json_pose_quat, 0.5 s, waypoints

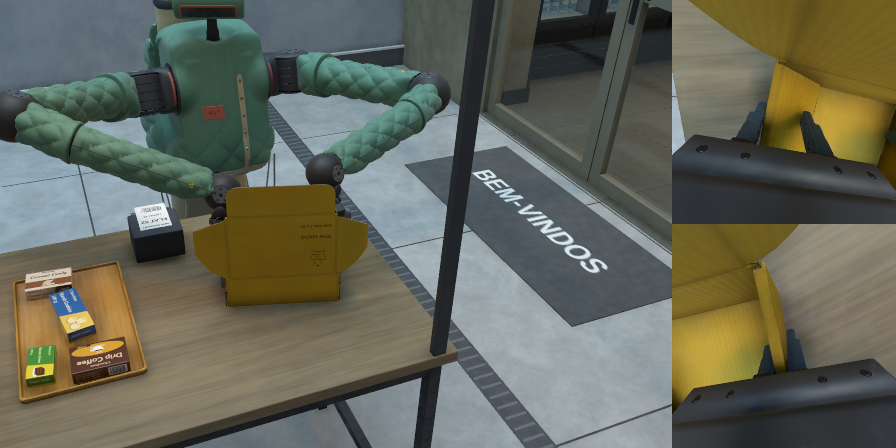R 818 -235 22, 37 -13 -92, -33 -94 0, 9. L 899 -18 68, 36 -13 -93, -34 -94 0, 48. Base. Camera 2112 -614 1036, -75 38 -54, 44 90 2
{"right": {"position": [0.818, -0.235, 0.022], "rotation": [0.033, 0.966, -0.165, 0.198], "gripper": 0.009}, "left": {"position": [0.899, -0.018, 0.068], "rotation": [0.034, 0.967, -0.167, 0.190], "gripper": 0.048}, "base": [0.000, 0.000, 0.000]}

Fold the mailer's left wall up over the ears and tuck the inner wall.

{"right": {"position": [0.820, -0.235, 0.016], "rotation": [0.035, 0.964, -0.163, 0.210], "gripper": 0.000}, "left": {"position": [0.901, -0.015, 0.038], "rotation": [0.038, 0.962, -0.165, 0.214], "gripper": 0.047}, "base": [0.000, 0.000, -0.001]}
